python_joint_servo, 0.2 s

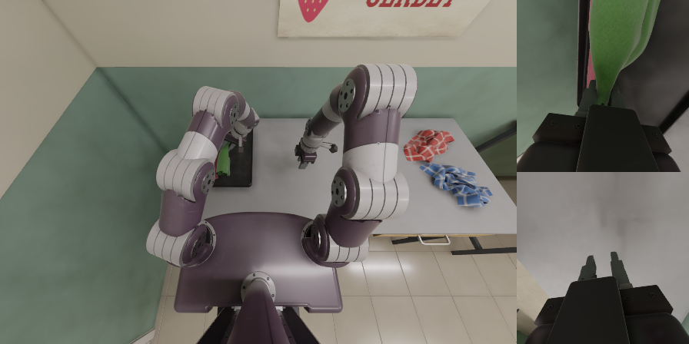R joints 0 21 23 112 1 24 -91, 396 -191 914, 0 0 -100, 100 0 0, 30. L joints -20 48 16 81 -40 55 48, 498 159 892, 1 56 -83, -1 -83 -56, 26. Torso joints 708. Base. Head 0 62. Camera 7 -1 1565, 47 0 -88, 0 -100 0
right.servo_j([0.007, 0.362, 0.398, 1.962, 0.010, 0.413, -1.592])
right.gripper.move(0.030)
left.servo_j([-0.342, 0.831, 0.276, 1.414, -0.703, 0.961, 0.838])
left.gripper.move(0.026)
torso.move(0.708)
base.move(0.000, 0.000, 0.000)
head.move(0.001, 1.083)

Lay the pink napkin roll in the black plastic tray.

left.servo_j([-0.340, 0.844, 0.280, 1.407, -0.707, 0.953, 0.845])
left.gripper.move(0.021)
